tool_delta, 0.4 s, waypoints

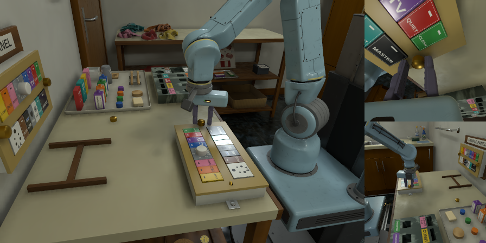R 50 333 614, 0 100 0, -99 0 14, 29. Camera 388, 1 48 87, 100 -2 0

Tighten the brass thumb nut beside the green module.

R510495501501500395500
